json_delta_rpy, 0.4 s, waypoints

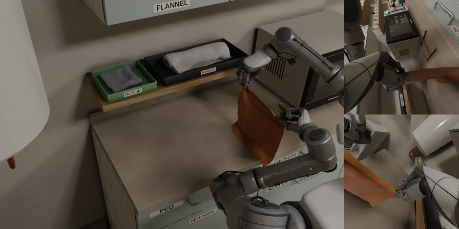R 783 -15 227, 20 18 -96, -23 96 14, 0, tips 18 48 134, 27 55 136, 7 52 137, -12 51 132. L 573 -67 196, 78 50 -37, -58 79 -17, 0, tips 20 -55 130, 26 -63 137, 6 -52 133, -11 -46 60. Base. Camera -330 543 996, 78 -18 -61, -23 -97 -1

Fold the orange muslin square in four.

{"right": {"position": {"x": 0.4, "y": -2.9, "z": -1.4}, "rotation": {"roll": -0.1, "pitch": 0.0, "yaw": 0.0}, "thumb": {"thumb_x": 4.7, "thumb_y": 36.6, "thumb_z": -20.7}, "index": {"index_x": -8.6, "index_y": -25.1, "index_z": -12.6}, "middle": {"middle_x": -2.6, "middle_y": -13.7, "middle_z": -8.4}, "ring": {"ring_x": 0.0, "ring_y": 0.1, "ring_z": 0.1}}, "left": {"position": {"x": 0.4, "y": -2.0, "z": -1.0}, "rotation": {"roll": 0.0, "pitch": 0.1, "yaw": -0.5}, "thumb": {"thumb_x": 3.0, "thumb_y": -26.2, "thumb_z": -16.1}, "index": {"index_x": -5.1, "index_y": 24.9, "index_z": -10.7}, "middle": {"middle_x": -0.6, "middle_y": 12.1, "middle_z": -7.3}, "ring": {"ring_x": 0.0, "ring_y": 0.0, "ring_z": -0.1}}, "base": {"forward": -0.2, "left": 0.0, "turn_left": 0.0}}
